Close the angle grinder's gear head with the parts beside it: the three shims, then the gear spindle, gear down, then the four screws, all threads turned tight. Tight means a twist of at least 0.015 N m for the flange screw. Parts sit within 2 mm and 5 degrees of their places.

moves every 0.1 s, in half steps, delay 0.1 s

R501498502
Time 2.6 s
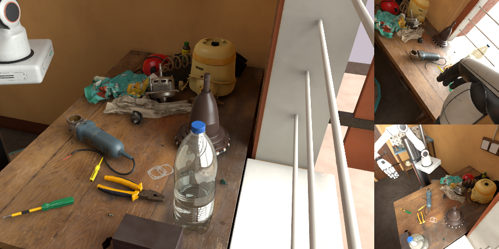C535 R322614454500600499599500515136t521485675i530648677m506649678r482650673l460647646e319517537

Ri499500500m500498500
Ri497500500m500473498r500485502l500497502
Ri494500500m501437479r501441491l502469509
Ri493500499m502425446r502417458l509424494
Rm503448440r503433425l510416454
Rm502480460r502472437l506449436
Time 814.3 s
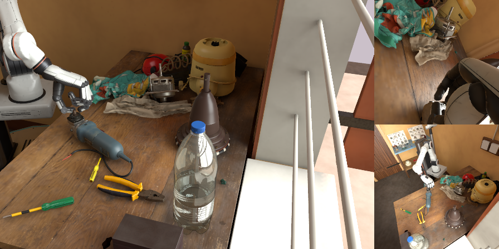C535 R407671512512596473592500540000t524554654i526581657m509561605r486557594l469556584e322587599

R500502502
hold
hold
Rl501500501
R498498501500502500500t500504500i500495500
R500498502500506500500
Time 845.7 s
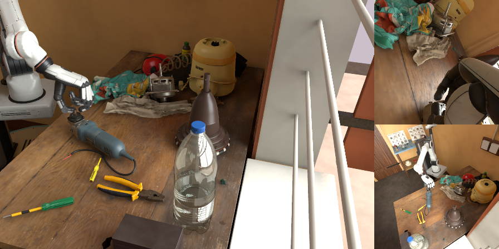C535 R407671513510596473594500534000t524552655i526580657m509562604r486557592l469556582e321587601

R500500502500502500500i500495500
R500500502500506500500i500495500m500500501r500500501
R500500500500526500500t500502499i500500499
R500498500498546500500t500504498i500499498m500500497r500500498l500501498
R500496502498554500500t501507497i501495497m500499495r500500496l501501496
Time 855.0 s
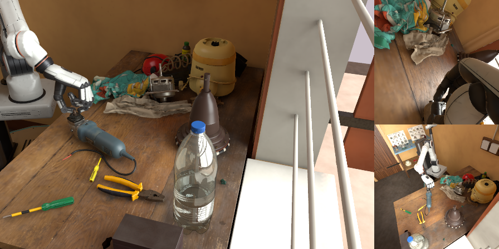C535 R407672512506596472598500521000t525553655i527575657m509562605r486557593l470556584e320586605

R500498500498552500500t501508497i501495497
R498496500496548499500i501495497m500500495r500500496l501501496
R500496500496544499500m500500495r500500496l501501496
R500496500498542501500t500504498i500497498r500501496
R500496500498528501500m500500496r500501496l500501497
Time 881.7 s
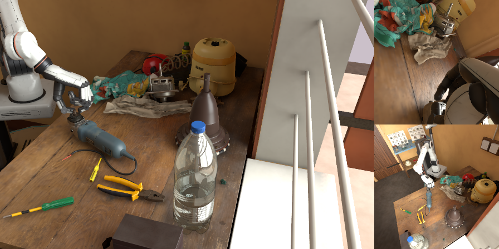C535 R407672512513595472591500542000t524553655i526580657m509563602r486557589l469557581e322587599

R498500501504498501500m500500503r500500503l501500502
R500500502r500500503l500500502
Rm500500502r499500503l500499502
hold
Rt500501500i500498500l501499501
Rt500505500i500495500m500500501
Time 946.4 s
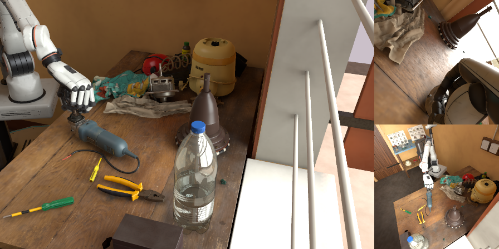C535 R406672512494596472598500480000t524555655i527577656m509561593r486558583l470558575e317584612

R500500502500498500500t499500500i500501500m500500503r500500502l501499502
R500500502500484500500t500499500
R498500501500466500500t500498500i499502500m500500502
R498500501500454500500
R500498502500450498500
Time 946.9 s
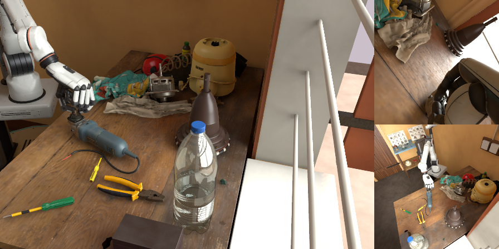C535 R406672512500596470600501502000t524554655i526579656m509561595r486558585l470558577e318585609

R500498500502448499500i500501500m500500503r500500502l500499502
R498500500502448500500m500499504r500500504
R498500500502462500500m500498505r500501505l500500504
R498500500502484499500m500499504r500501505l500500504
Rm500500503r500500503
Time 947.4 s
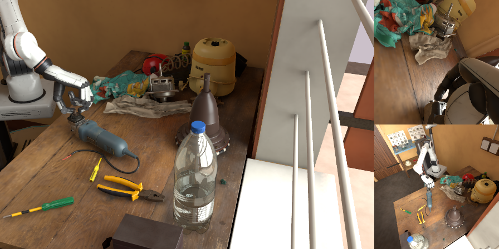C535 R407672512511595472592500538000t524554655i526580657m509559601r486558590l469557581e322587600

R500498502502500500500m500501502r500499502l500500502
Rt501500500m500501502r500499502l501499502
Rm499502504l501499502
Rt500505500i500495500
R500500500500502500500t500505500m500501502
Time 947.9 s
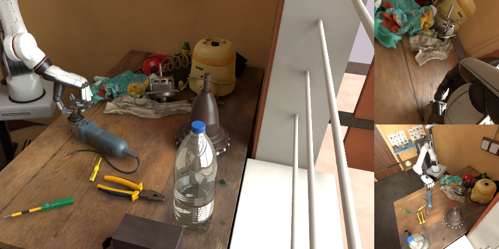C535 R407672512511596473592500538000t524554655i526579657m509561605r486557593l470556584e322587600

R500500500500516500500t500499500i500495500
R502500500500536500500t500501499i500499499m500501500
R501500502500548502500t501503498i501497498m500501497r500500497l500500498
R501500502498550501500t501507497i501496497m500499495r500500496l501500496
R500500502498552500500t501506497m500500495r500500496l501501496
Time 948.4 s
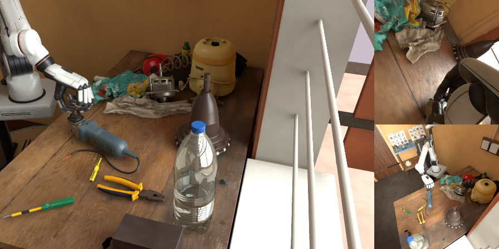C535 R407672512501596472600501507000t524555655i527577657m509562602r486557591l470556582e319585607

R500500502498550500500t501507497i501495497m500500495r500500496l501501496
R502498500496538499500m500500496r499500496l501501497
Rm500500496r499501496l500501497
Rm500500496r500501496l500501497
Rm500500496r500501496l500501497
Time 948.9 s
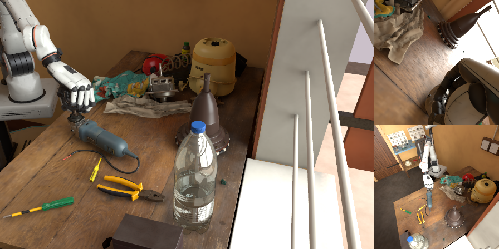C535 R406672512494596472598500480000t524555655i527577656m509562595r486558585l470558576e317584612

Rm500500496r500501496l500501497
hold
Rm500501497r499502498l500501498
hold
Rt501505498i500496498m500501499r500501499
Rt500502499i500499499m500500501r500499500l500500501
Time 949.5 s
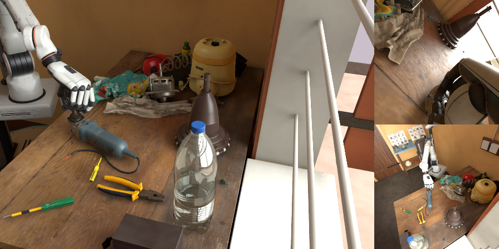C535 R406672512494596472598500480000t524555655i527577656m509563590r486560580l469559573e317584612

R500500502500496500500t500499500i500501500m500499502r500499501
R497500503500478500500t500498500i500502500m500499501
R498500501500460500500
R498500501502452500500
R498500501502448500500i500501500m500499506r500499503l500499502
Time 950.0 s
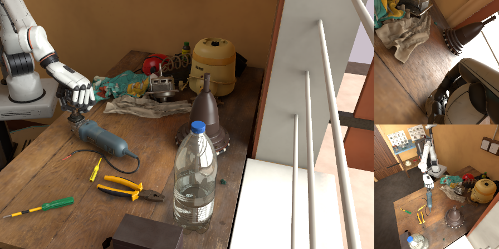C535 R406672512500596470600500500000t524554655i526579656m509562591r486559581l468559574e318585608

R498498500502448499500m500500509r500499505l501497507
R498498500502450499500m500500509r500499505l501498505
R500500500502468500500m499500506
Rt501500500r500500503l501498504
R500500502502498500500m500500503r500500503
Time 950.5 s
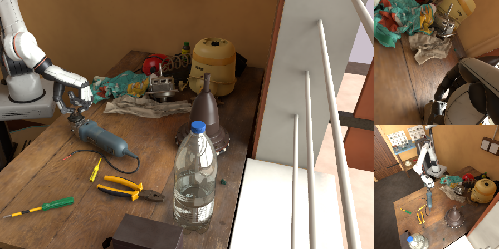C535 R407672512511595472592500539000t524553655i526580657m509561602r486557587l469557579e322587600

Rm500501503r500500503l501499503
Rr500500503l501501502
Rt500502500i500498500m500501502r500500504
R500498502500502500500t500505500i500495500
R500498502500506500500
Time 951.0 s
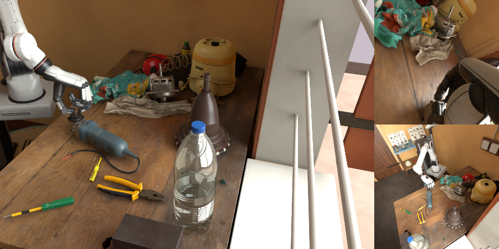C535 R407672512511596473592500539000t524555655i526579657m509562605r486557593l470556584e322587600

R500500500500522500500t500500499i500500499
R502500500500540500500t500502498i500498498m500500499r500500499l500500499
R501500502500548500500t501504497i501496497m500499495r500500496l500500496
R501498502498550500500t501505498i501495498l501500496
R500498502498552501500m500500495r500500496l501501496
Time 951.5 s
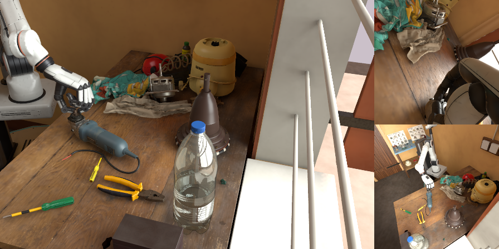C535 R406672512502596472600500509000t524556654i526578656m509561602r486557591l470556582e319585607

R500498502498550501500m500500495r500500496l501501496
R501498502496534499500r500500496
Rm500500496r500501496l500501497
R500498502498502500500t501506497i501495497m500500496r500501496l500501497
hold
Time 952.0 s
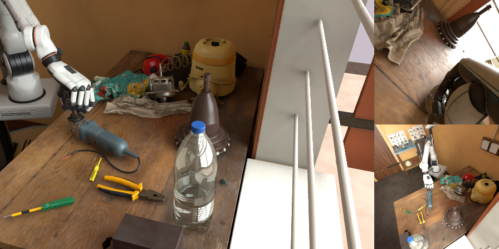C535 R406672512494596472598500479000t524556655i526577656m509562595r486558585l470558576e317584612

Rt501505498i501495498m500500497r499501497l500501498
Rt500502499i500498499m500500499r500500499l500500499
R500498500500496500500t500499500i500501500m500500502r500500502l500500501
R500500502500482500500
R498500501500466500500t500498500i500502500
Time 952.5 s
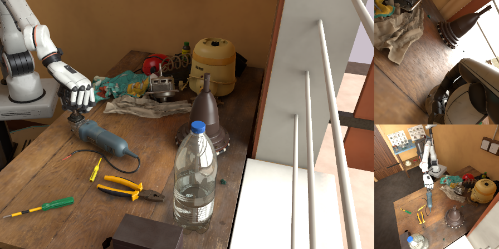C535 R406672512494596472598500482000t524555655i527578656m509561594r486558583l469558575e317584611

R498500501500456500500m500500502r500500501l501499502
R498498500500452498500m500500504r500500503l501498503
R498498500502450499500i499501500m500500507r500499506l501498504
R498500500502450500500m500500503r500499506l501498504
R500500500502466500500m500500503r499501504l500498504
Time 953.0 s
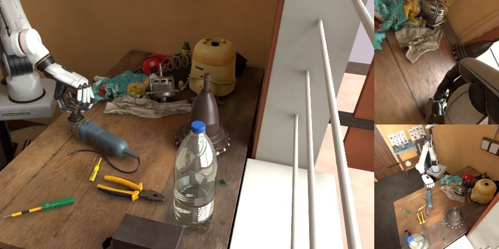C535 R407672512507595471597500525000t524554655i526580657m509561600r486557589l470556579e321586603

Rm499500503r499500503l500500503
Rr500500503l500500502
R498500501502500500500m500500503l500501502
Rm500501503r500500501
Rt500501500i500499500
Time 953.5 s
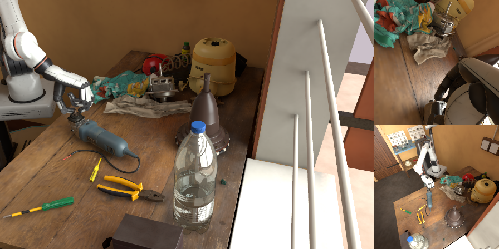C535 R407672512510596473594500535000t524554655i526581657m509561604r486557594l469555584e321587600

Rt500505500i500495500
R500498502500502500500
R501498502500518500500t501500500i501495500
R502500500500536500500t500500499i500499499
R502500500498546500500t501503498i501497498m500500498r500500498l501500498
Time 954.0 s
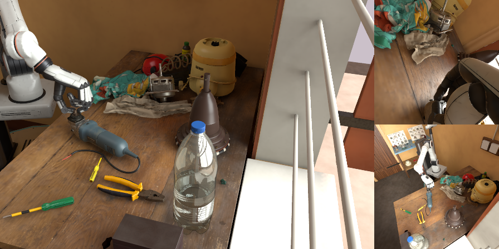C535 R407672512506596472598500522000t524555655i526577657m509561605r486557594l469556584e320586604

R501500502498548500500t501506497i501496497m500500495r500500496l501501496
R501500502498550501500r500500496
R500500500498548501500t501507497i500495498m500500495r500500496l501501496
R501498502498534500500t502507497m500500496r500500496l501501497
R500498502498514500500t502506497i501495497m500500496r500501496l501501497
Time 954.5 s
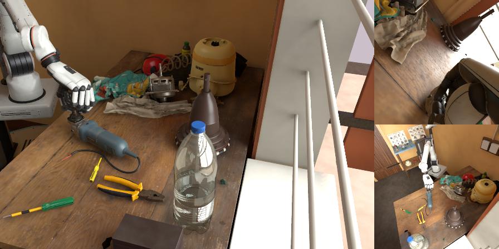C535 R406672512494596473598501480000t523555655i526577657m509562598r486557588l470557579e317584611

Ri501495497m500500496r500501496l500501497
R500500500498500500500m500500496r500501496l500501497
Rm500500496r500501496l500501497
Rm500501496r499501497l500501497
hold
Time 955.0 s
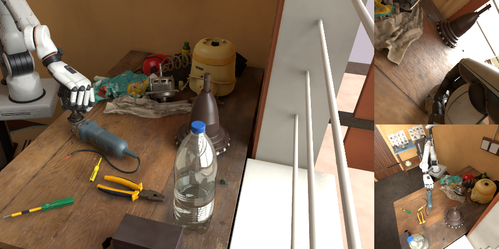C535 R406672512494596472598500478000t523555655i526577656m509562591r486558582l469559574e317584612

Rm500502498r499502498
Rr500501499
Rt501503499i501498499m500500499
R500498502500498500500t500499500i500501500m500499501r500499501
R498500501500484500500
R498500501500466500500t500498500i499502500
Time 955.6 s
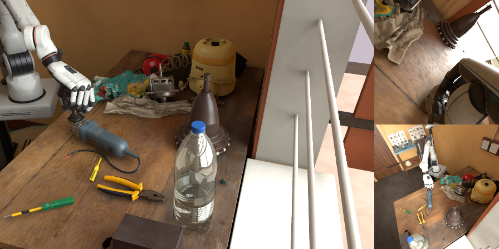C535 R406672512495596472599500483000t523555655i526578656m509563590r486558581l469559573e317584611

R498500501500454500500
R498498501500450498500
R498498500502450499500
R498498500502450499500i500501500m500500503r500498504l501498505
R500500500502464500500t501500500m500499511r500499508l500498504
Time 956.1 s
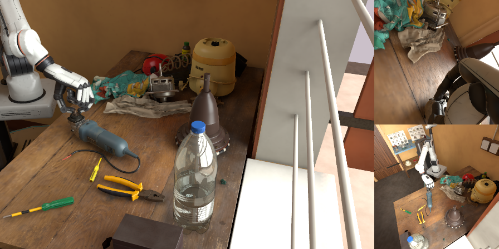C535 R407672512509595471596500529000t523553655i526579657m509563591r486558582l469558574e320586603

R500500500502484500500m500499510r500499507l501498508
Rm500500504r500499504
Rm499500503r500500503l501499506
Rm499500505r500501505
Rt500505500i500495500r500501504
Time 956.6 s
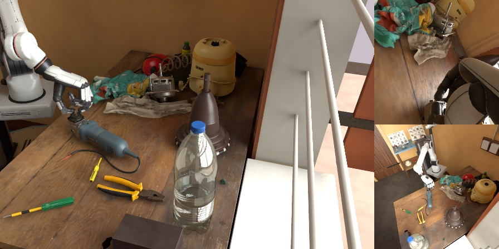C535 R407672512510596473594500535000t524554655i526580657m509561602r486557592l470556584e322587600

R500500502500502500500
R500500502500514500500i500495500
R501500502500532500500t500500499i500499499
R502500500500544500500t501503497i501497497m500501498r500500497l500500498
R502500500498548500500t501505496i501495496m500500495r500500496l501500496
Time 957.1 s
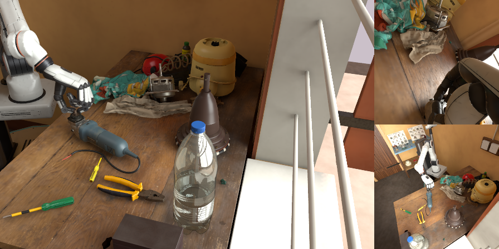C535 R407672512504596472599500515000t524556654i526577657m509561604r486557593l470556584e320586605

R500500502498548501500t501505497r500500496
R500498502498548501500i501495498m500500495r500500496l501501496
R501498502498536500500m500500496r500500496l501501496
Rm500500496r500501496
Rm500500496r500501496l500501497
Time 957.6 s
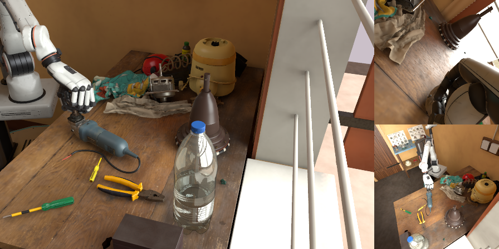C535 R406672512494596472598500480000t524555654i527577656m509562596r486557586l471557577e317584611

R498498501498500500500t502506497m500500496r499501496l500500497
Rm500500496r499501496l500501497
Rm500501497l500501497
hold
Rt500503499i500498499l500499500
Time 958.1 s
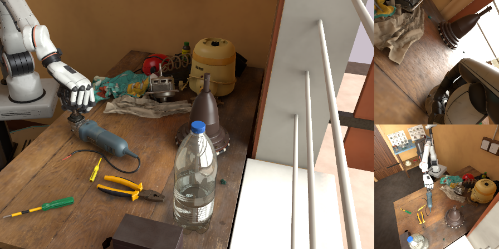C535 R406672512494596472598500480000t524555654i527577656m509563591r486558581l469558573e317584612

R500500502500498500500t499500500i500501500m500499502r500500501l500499502
R500500502500486500500t500499500
R500500502500470500500t500498500i500502500l501500501
R498498500500460500500
R498498501500456498500m500500501r500499501l501500501
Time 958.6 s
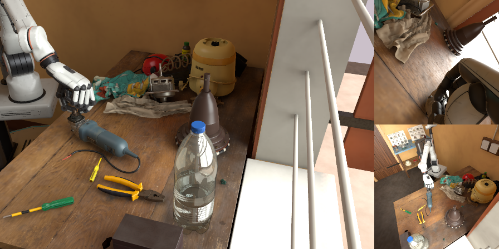C535 R406672512499596470600501500000t524554654i527579656m509562592r486558582l469558575e318585609

R500498502502454499500m500500505r500499503l501498503
R500500500502454500500m500500509l500499505
R500500500502468500500i499501500m500500504r500501506l500499505
R498500500502486500500m500500503r500500506l500500504
Rm500500503r500500506
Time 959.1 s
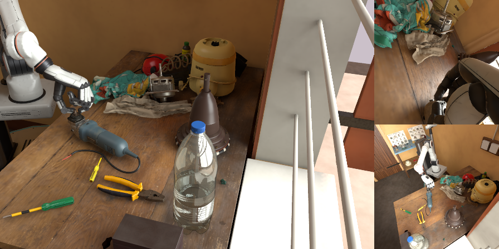C535 R407672512509595472595500532000t524554654i526580657m509561599r486557589l469556581e321586602

Rr500500503l501500502
Rm500501505r500500503l501499503
Rt501505500i501495500
R500498502500502500500
R500498502500514500500i500495500
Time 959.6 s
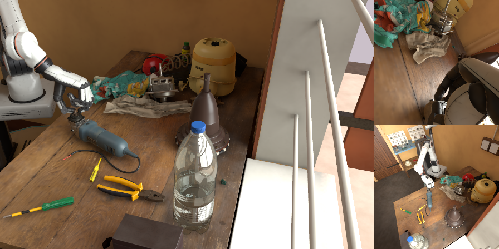C535 R407672512509596472595500532000t524556655i526578657m509562605r486557594l470555584e321586601

R502500500500532500500t500500499i500499499
R502500500500542500500t501502498i501497498m500500498r500500498l500501498
R502500500498544500500t501505497i501495497m500499495r500500496l501501496
R500500502498544500500r500500496
R500500502498546500500t501507497m500500495r500500496l501501496
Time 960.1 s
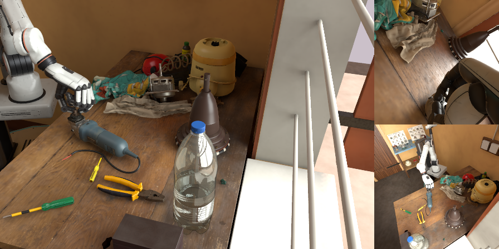C535 R406672512498596472600500495000t524555655i526577656m509561601r486557590l470556581e318585609

R500498502498534500500m500500495r500500496l501501496
R500498502m500500496r500500496
Rm500500496r500501496l500501497
Rm500500496r500501496l500501497
Rt502506497
